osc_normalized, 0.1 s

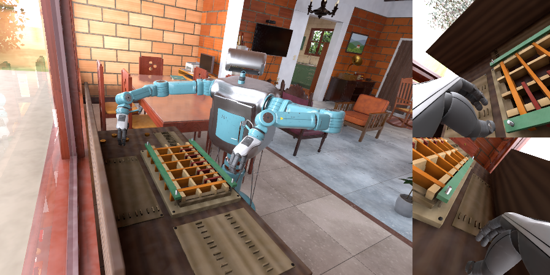R 673 -285 42, 0 0 -100, 66 75 0, 40, tips 15 19 124, 24 75 125, 7 74 126. L 530 324 132, 0 -1 -100, -100 0 0, 30, tips 15 -24 125, 24 -70 125, 7 -70 125. Base. Camera 1224 708 586, -71 -58 -40, -67 73 13

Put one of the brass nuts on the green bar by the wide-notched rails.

[0.000, 0.000, 0.000, 0.000, 0.000, 0.000, 0.15, 0.000, 0.000, 0.000, 0.000, 0.000, 0.000, 0.000, 0.000, 0.000, 0.000, 0.000, 0.000, 0.000, 0.000, 0.000, 0.37, 0.000, 0.000, 0.000, 0.000, 0.000, 0.000, 0.000, 0.000, 0.000, 0.029, -0.148, -0.001]
